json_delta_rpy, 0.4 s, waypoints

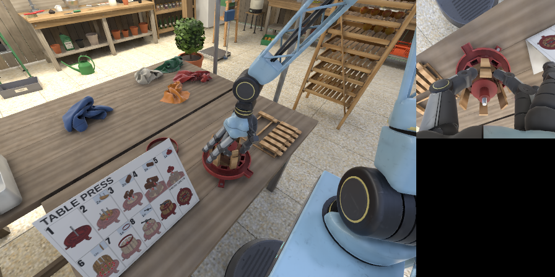R 460 -95 184, -1 5 -100, 54 84 4, 35, tips 0 -30 176, 30 119 161, 0 28 178, -30 118 163. Camera 219 372 744, 46 -55 -70, -76 -65 2

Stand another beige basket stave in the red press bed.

{"arm": {"position": {"x": 15.5, "y": -13.1, "z": 22.2}, "rotation": {"roll": -0.5, "pitch": 0.2, "yaw": -5.5}, "thumb": {"thumb_x": 0.0, "thumb_y": -0.2, "thumb_z": -0.1}, "index": {"index_x": 0.0, "index_y": 4.8, "index_z": -3.7}, "middle": {"middle_x": 0.0, "middle_y": 0.4, "middle_z": 0.0}, "ring": {"ring_x": 0.0, "ring_y": 7.1, "ring_z": -6.5}}}
